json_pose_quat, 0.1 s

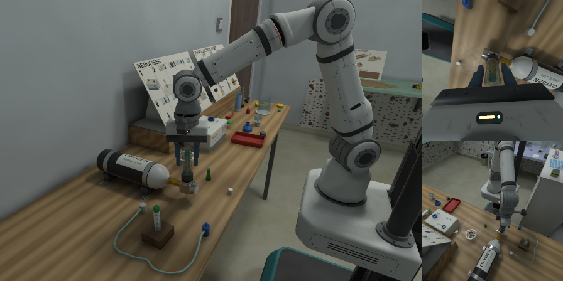R 503 268 142, 0 -1 -100, 90 44 0, 40. Camera 192 828 532, 35 -82 -45, -91 -41 4
{"arm": {"position": [0.503, 0.268, 0.142], "rotation": [0.002, 0.527, 0.850, -0.002], "gripper": 0.040}}

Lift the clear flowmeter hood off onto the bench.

{"arm": {"position": [0.504, 0.268, 0.142], "rotation": [0.002, 0.525, 0.851, -0.002], "gripper": 0.000}}
